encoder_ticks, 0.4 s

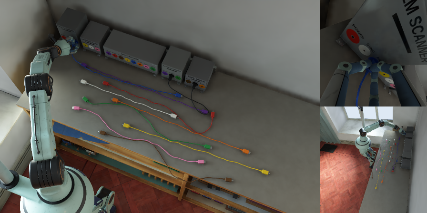R joints -32 67 57 89 -34 -7, 737 333 877, 82 -10 -56, 17 -90 40, 4, tips 0 -14 144, -1 0 136, -13 9 144. Torso joints 286. Base. Camera -202 -557 2512, 41 15 -90, 36 -93 0
1680,2807,2693,3062,1664,1966,4,0,-14,144,-1,0,136,-13,9,144,286,0,0,2048

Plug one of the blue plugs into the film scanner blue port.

1684,2828,2653,3084,1665,1936,14,0,9,129,-14,-9,125,18,-10,120,286,0,0,2048
